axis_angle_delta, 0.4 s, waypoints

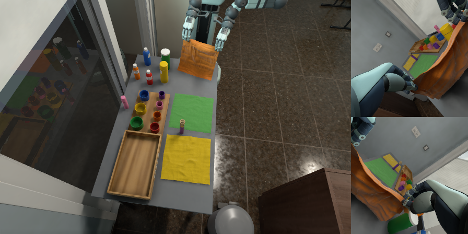R 510 -71 198, 30 -5 -95, 94 -15 30, 0, tips 14 37 103, 18 49 105, 4 47 104, -11 44 102. L 543 104 184, 28 -8 -96, -93 21 -29, 0, tips 12 -33 106, 16 -44 106, 2 -43 108, -10 -38 103. Base. Camera 1487 21 971, -49 -8 -87, -18 98 1

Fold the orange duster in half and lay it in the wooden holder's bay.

right position: -1.1 1.1 4.9; rotation: -0.03 -0.22 -0.98 8.6; thumb: 0.1 1.3 -0.6; index: -0.1 -1.1 -0.4; middle: 0.0 -0.2 -0.1; ring: 0.0 0.0 0.0
left position: 1.5 0.7 5.8; rotation: -0.05 -0.22 -0.97 10.0; gripper: 0.1; thumb: 0.3 -2.7 -1.0; index: 0.1 1.6 -0.6; middle: 0.2 1.1 -0.5; ring: 0.0 0.0 0.0
base: 0.0 0.0 0.0
